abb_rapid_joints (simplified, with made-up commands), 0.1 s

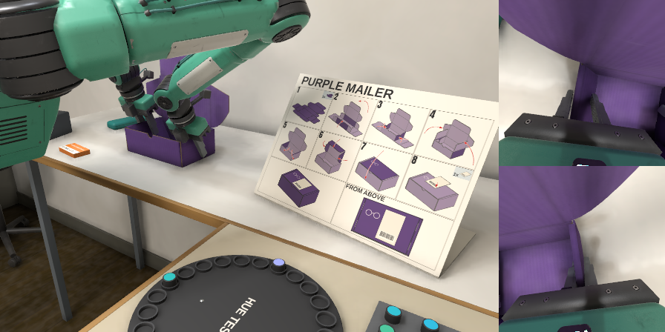R joints 100 23 -125 115 54 -62 104, 560 -74 23, 46 1 -89, 4 -100 0, 9. L joints 105 32 -125 118 65 -60 96, 554 135 52, 36 1 -93, 4 -100 1, 35. Torso joints 652. Base. Camera -168 -783 398, 75 55 -38, 59 -80 1
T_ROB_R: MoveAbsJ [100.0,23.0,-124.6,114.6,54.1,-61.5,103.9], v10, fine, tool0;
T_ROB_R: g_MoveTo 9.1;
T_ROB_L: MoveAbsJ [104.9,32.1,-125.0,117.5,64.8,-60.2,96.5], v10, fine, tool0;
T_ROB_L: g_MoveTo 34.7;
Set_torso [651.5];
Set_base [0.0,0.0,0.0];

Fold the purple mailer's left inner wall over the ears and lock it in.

T_ROB_R: MoveAbsJ [99.9,22.9,-124.8,114.6,53.4,-61.6,104.1], v20, fine, tool0;
T_ROB_R: g_MoveTo 6.6;
T_ROB_L: MoveAbsJ [102.7,31.9,-126.1,118.9,53.3,-62.1,103.5], v100, fine, tool0;
T_ROB_L: g_MoveTo 28.8;
